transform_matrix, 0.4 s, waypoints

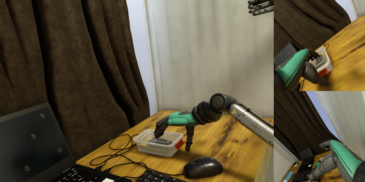R 412 99 448, -28 91 -31, 94 32 11, 96, tips 15 -12 123, 21 106 124, 4 106 125, -13 107 122, -28 104 102. L 481 453 41, 31 22 -92, -76 -53 -38, 87, tips 15 4 125, 21 -98 125, 4 -99 125, -12 -98 122, -27 -97 106. Camera -152 774 368, 93 -31 -20, -34 -93 -13
right matrix: -0.201 0.940 -0.275 0.412 0.259 0.322 0.911 0.099 0.945 0.112 -0.308 0.448; gripper: 0.096; thumb: 0.015 -0.012 0.123; index: 0.021 0.106 0.124; middle: 0.004 0.106 0.125; ring: -0.013 0.107 0.122; little: -0.028 0.104 0.102
left matrix: 0.577 -0.756 0.311 0.481 -0.817 -0.533 0.220 0.453 0.000 -0.380 -0.925 0.041; gripper: 0.087; thumb: 0.015 0.004 0.125; index: 0.021 -0.098 0.125; middle: 0.004 -0.099 0.125; ring: -0.012 -0.098 0.122; little: -0.027 -0.097 0.106

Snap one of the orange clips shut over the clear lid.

right matrix: -0.201 0.940 -0.275 0.413 0.260 0.322 0.910 0.100 0.945 0.111 -0.309 0.448
left matrix: 0.576 -0.758 0.305 0.481 -0.817 -0.535 0.214 0.453 0.001 -0.373 -0.928 0.028; gripper: 0.086; thumb: 0.014 0.004 0.125; index: 0.021 -0.098 0.126; middle: 0.004 -0.096 0.126; ring: -0.013 -0.099 0.122; little: -0.028 -0.099 0.105
